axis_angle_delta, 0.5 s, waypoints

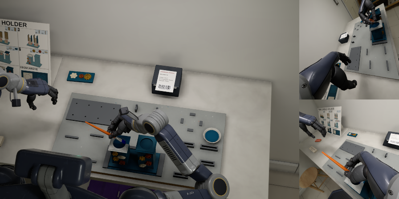R 411 -39 198, -38 60 -71, 92 31 -23, 3, tips 17 37 124, 24 56 127, 6 54 124, -10 42 57, -20 38 53. L 483 240 222, 1 0 -100, -58 82 0, 60, tips 14 -9 124, 24 -84 125, 6 -84 125, -10 -40 66, -21 -39 60. Base. Camera -415 -357 1621, 57 12 -81, 18 -98 -2

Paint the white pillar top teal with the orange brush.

right position: -1.6 -0.4 -0.8; rotation: -0.65 0.37 0.67 0.2; gripper: 0.0; thumb: 0.5 4.1 -2.4; index: -0.6 -2.2 -1.0; middle: -0.1 -1.7 -1.0; ring: 0.0 0.0 -0.1; little: 0.1 0.0 0.0
left position: 0.0 0.1 0.0; gripper: 6.0; thumb: 0.0 0.0 0.0; index: 0.0 0.0 0.0; ring: 0.0 -0.1 -0.1; little: 0.0 0.0 0.0
base: 0.0 0.0 0.0
